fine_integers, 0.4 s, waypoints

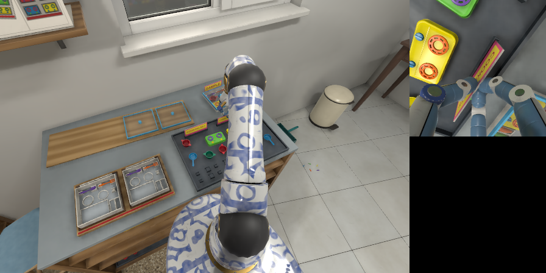R 572 -291 69, 1 0 -100, 100 -2 1, 1, tips 0 -9 147, 7 5 146, -6 5 146. Base. Camera 7 118 781, 55 -27 -79, -44 -90 0
57244,-29149,6905,22363,22017,153,68,0,-873,14670,676,504,14604,-606,501,14624,0,0,0

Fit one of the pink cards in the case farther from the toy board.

57234,-29032,10715,22362,22016,155,0,0,-148,14331,56,7,14230,88,-29,14215,-2,-3,0
